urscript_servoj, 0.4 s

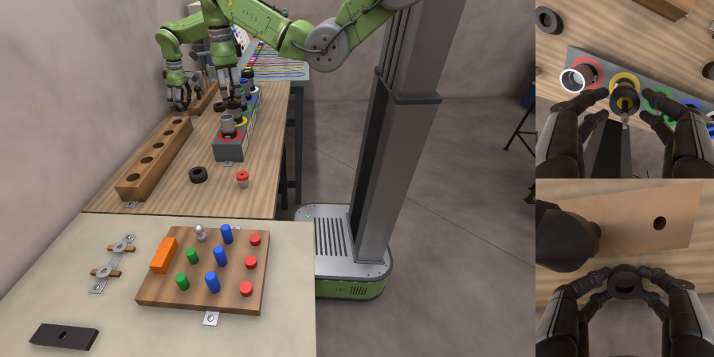R joints -5 47 6 23 156 82 77, 677 -151 877, 12 0 -99, 10 100 1, 36, tips 18 -26 147, 18 26 147, -18 24 146, -18 -24 146. L joints -20 -27 61 83 69 -159 -161, 399 84 1009, 0 0 -100, 33 -94 0, 45, tips 19 31 146, 18 -30 146, -18 -31 146, -18 31 146. Torso joints 837. Base. Camera 191 822 1304, 12 -76 -64, -99 -10 -7
servoj([-0.0839, 0.8232, 0.1059, 0.3958, 2.7202, 1.4251, 1.3495]) # right
rq_move(183) # right
set_thumb([0.018, -0.026, 0.147]) # right
set_index([0.018, 0.026, 0.147]) # right
set_middle([-0.018, 0.024, 0.146]) # right
set_ring([-0.018, -0.024, 0.146]) # right
servoj([-0.3456, -0.4750, 1.0696, 1.4453, 1.2117, -2.7717, -2.8143]) # left
rq_move(164) # left
set_thumb([0.019, 0.031, 0.146]) # left
set_index([0.018, -0.030, 0.146]) # left
set_middle([-0.018, -0.031, 0.146]) # left
set_ring([-0.018, 0.031, 0.146]) # left
set_torso([0.837])
set_base([0.000, 0.000, 0.0000])

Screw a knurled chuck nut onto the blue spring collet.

servoj([-0.1020, 0.6824, 0.2998, 0.4715, 2.6522, 1.5984, 1.1756]) # right
rq_move(218) # right
set_thumb([0.018, -0.010, 0.141]) # right
set_index([0.018, 0.002, 0.138]) # right
set_middle([-0.018, 0.003, 0.139]) # right
set_ring([-0.018, -0.003, 0.138]) # right
servoj([-0.1913, -0.4688, 1.1451, 1.3482, 1.1611, -2.7136, -2.5930]) # left
set_thumb([0.019, 0.030, 0.146]) # left
set_index([0.018, -0.028, 0.146]) # left
set_middle([-0.018, -0.028, 0.146]) # left
set_ring([-0.018, 0.027, 0.146]) # left
set_base([0.000, 0.000, 0.0001])
